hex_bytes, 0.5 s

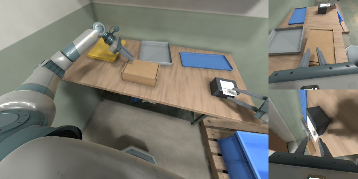R 568 491 337, -50 35 79, -15 87 -48, 47. L -18 444 614, 71 70 -2, -3 0 -100, 29. Base. Camera 582, 0 80 60, 100 0 0

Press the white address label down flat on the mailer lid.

8237E5824800800800A15800800800800800800C6B800800800
